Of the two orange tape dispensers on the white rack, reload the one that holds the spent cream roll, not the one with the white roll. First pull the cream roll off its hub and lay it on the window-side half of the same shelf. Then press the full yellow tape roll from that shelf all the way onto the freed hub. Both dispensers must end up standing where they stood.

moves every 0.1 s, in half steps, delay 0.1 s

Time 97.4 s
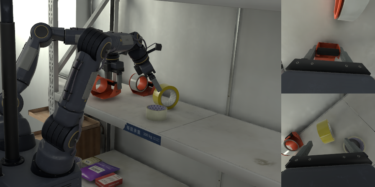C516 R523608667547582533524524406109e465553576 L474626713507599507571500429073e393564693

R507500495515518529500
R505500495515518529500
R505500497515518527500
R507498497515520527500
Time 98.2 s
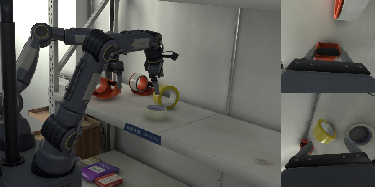C516 R526608666520588542482546413109e469555577 L474626713507599507571500429073e393564693

R507496497515520529500
R507496497515520529500
R507498497515518527500
R507496497515518527500
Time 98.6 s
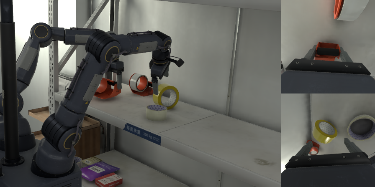C516 R528608666508586550460548422109e472556577 L474626713507599507571500429073e393564693

R507496497515518527500
R507496497515518527500
R509496498515518529500
R509496498515518527500
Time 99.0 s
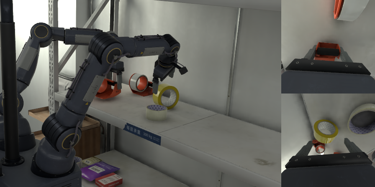C516 R530607665498581559440546434109e474557577 L474626713507599507571500429073e393564693

R509496498515520527500
R509494498515518527500
R509494498513516525500
R509494498510514522500
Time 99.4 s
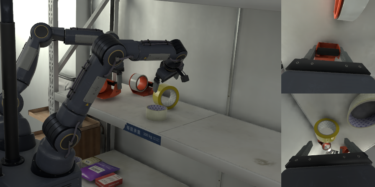C516 R533607665490573568423537449109e477558577 L474626713507599507571500429073e393564693

R504496499507510514500
hold
hold
R496498499500500500500
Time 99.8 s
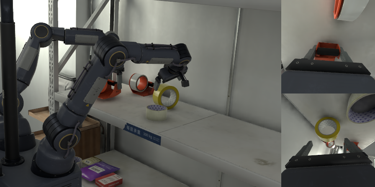C516 R534606665487568573415531457109e478559576 L474626713507599507571500429073e393564693

hold
hold
R494518519
R490536541500498500500
R491548547
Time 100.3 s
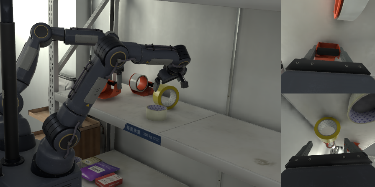C516 R533609668487568573415531456109e478559577 L474626712507599507571500429073e393564693

R494550540
R497542526
R501532515
R501518504
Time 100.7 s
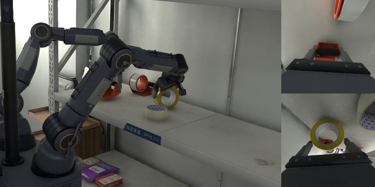C516 R533619675487568573416531456109e483562582 L474626713507599507571500429073e393564693

R500506500
hold
R498498500500500500460
R498498500500500500460
R496498499500500500460
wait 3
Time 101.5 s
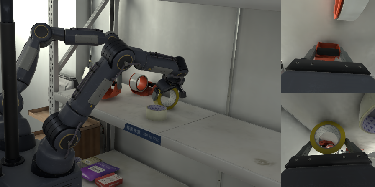C516 R533621676486567573416531456110e484563583 L474626713507599507571500429073e392564693

hold
hold
hold
hold
R498492500
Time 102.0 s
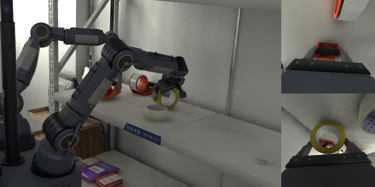C516 R533621676486567573416531456108e484563583 L474626713507599507571500429073e392564693

R495468495
R488438489502498498500
R469422473506494491500
R449430459511488486500 L501498496
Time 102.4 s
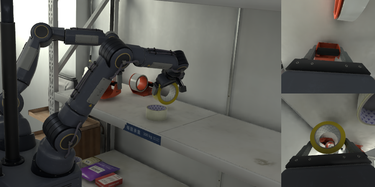C516 R532613674486567573416532455108e482561581 L474626713507599507571500429073e392564693

R435452446516484479500 L519498477
R430480441519482475500 L542500453
R428494441520480473500 L562502435
R426498440518478473500 L572500425
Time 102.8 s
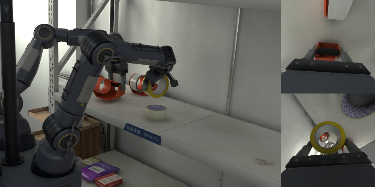C516 R518605663488560579429551451108e468555568 L481626706507599507571500429073e397565692

R427506445517480475500 L575502421e575530474
R427516455517482477500 L569504428
R438536482511486484500 L554510444
R452554505504492491500 L537514458
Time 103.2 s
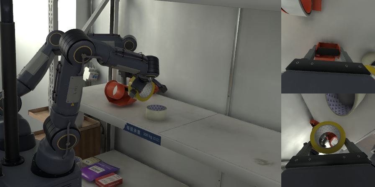C516 R503607652487551585447569450108e453553557 L497627690507599507571500429073e412571686

R466558518 L518510479
R474552519 L504502493
R483530513
hold
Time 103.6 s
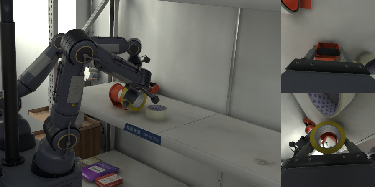C516 R497619655486551585450570450108e454553557 L501629686507599507571500429073e418574683

hold
hold
R498498500502500500500
hold
R496498499
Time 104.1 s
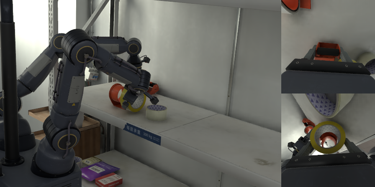C516 R497620656486551585450570450108e455553558 L501629686507599507571500429073e418574683

hold
hold
L498498500
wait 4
R496496501
hold
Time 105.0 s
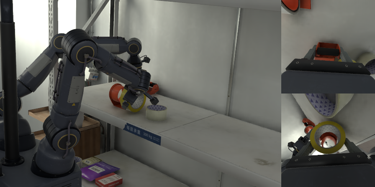C516 R497620656486550585449570450108e455553558 L501629686507599507571500429073e418574683

hold
hold
R493496507
R487494512502500498500
R482496517
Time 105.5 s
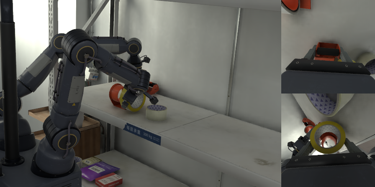C516 R496619657486550585449570450108e455553558 L501629686507599507571500429073e418574683

R478498518
R480500518
R480500516
R482498517
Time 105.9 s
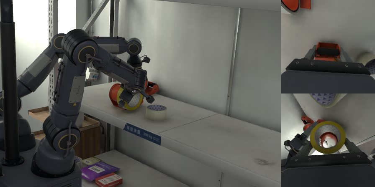C516 R492620661486550586450571451108e455553558 L501629686507599507571500429073e418574683

R483498515
R480498516
R478498518
R485498513
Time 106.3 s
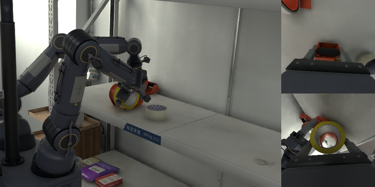C516 R489620664486550586450571451108e456553558 L501629686507599507571500429073e418574683

hold
R496496499
hold
R496496501
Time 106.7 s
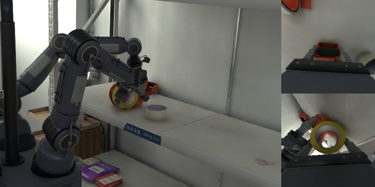C516 R488620665486550586450571451108e456553558 L501629686507599507571500429073e418574683

R486498509
R476498520
R470498527
R470498527
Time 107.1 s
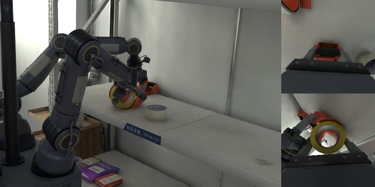C516 R485620668486550586450571451108e457553559 L501629686507599507571500429073e418574683

R473498525
R470496527
R463496531
R457496532
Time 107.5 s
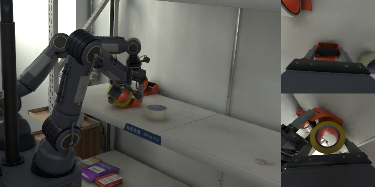C516 R481620673490550586448571452108e458553560 L500629688507599507568500427073e417573683

R460498525
R473498515
R485498501
R500496488
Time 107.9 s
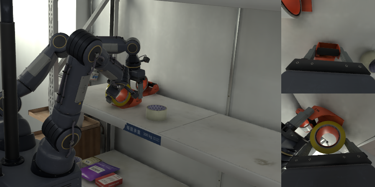C516 R480620675491550586448571453108e458553560 L499629688507599507566500425073e416573684

R511496478
R517498475
R514498482
hold
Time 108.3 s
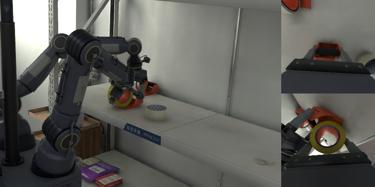C516 R483620670485550585450571450108e458553559 L501629686507599508571500430073e418574682

R503496496
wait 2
R500496498
R498496502 L495498503500502500527
hold
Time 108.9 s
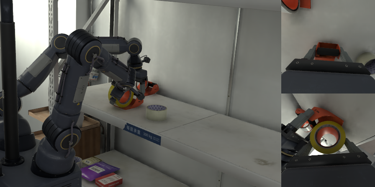C516 R483620670485550585450571450108e458553560 L501629686507599507571500430073e418574682

hold
hold
hold
hold
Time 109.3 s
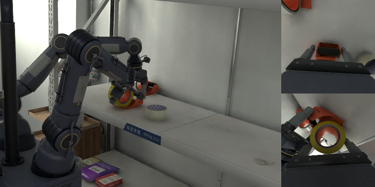C516 R483620670486550586450571451108e458553559 L501629686507599507571500430096e418574682

L496496499
L495476497
L493452496
L486434499
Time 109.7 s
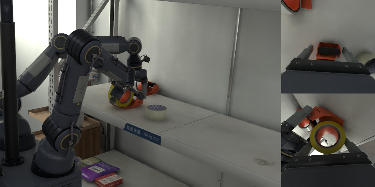C516 R483620670486550586450571451108e457553559 L501627686507599507571500430100e418573682

L476430507500500500510
L456442524
R500498502 L437460540
R515496519 L424474552
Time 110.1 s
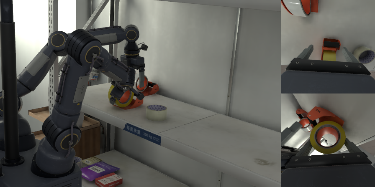C516 R483620670486550586450571451108e457553559 L496613688507599507571500429100e414570681

R535496540 L419482557
R556496558 L421486558
R566498566 L424488554500500500500
R575496572 L432490544
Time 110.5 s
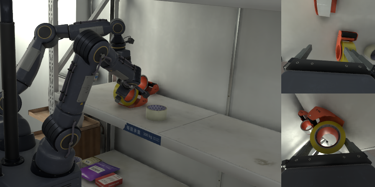C516 R489620678484551585451571449108e465554567 L480609700508599507571499430110e398563687

R569498571 L449490533
R568496569 L472494517
R568498567
R556498556
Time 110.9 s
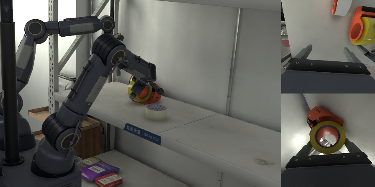C516 R506620694486550585450571450108e478559581 L469607707508599507571500429110e388560689

R546500544
R532498533
R524498525 L496498499
R512498513
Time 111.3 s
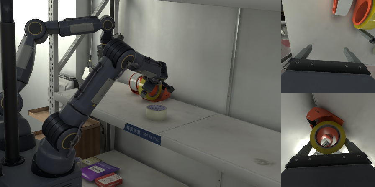C516 R516620704486550586450571450108e485564591 L469608707507599507571500429110e388560689

R504498503
hold
hold
hold
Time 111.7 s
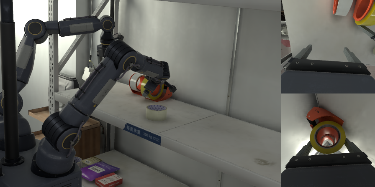C516 R518620706486550586450571451108e486565593 L469607707507599507571500429110e388560689

hold
hold
R498498498
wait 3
R498498498500500500510
hold
R495490493
R489480482
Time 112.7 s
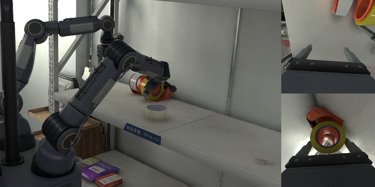C516 R518620706486550586450571451110e486565593 L469607707507599507571500429110e388560689

R485472462
R487468440
R489464422
R491464413
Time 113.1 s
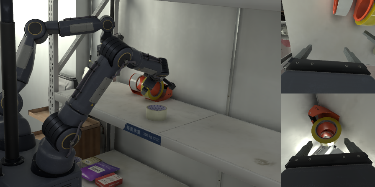C516 R516614696486550586450571451110e482562586 L469607707507599507571500429110e388560689

R489466410
R490466408
R492468419
R493472431
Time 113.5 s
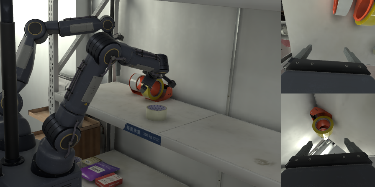C516 R515607677487550586450571451110e472556573 L469607707507599507571500429110e388560689

R495482456
R496492481
hold
R498498500
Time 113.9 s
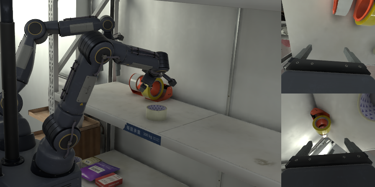C516 R514604669486550586450571451110e467555567 L469607707507599507571500429110e388560689

hold
hold
hold
hold
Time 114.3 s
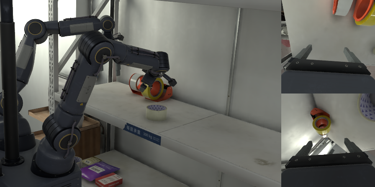C516 R514604669486550586450571451110e467555567 L469607707507599507571500429110e388560689

hold
hold
hold
hold
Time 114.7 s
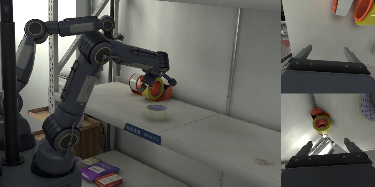C516 R514604669486550586450571451110e467555567 L469607707507599507571500429110e388560689

done
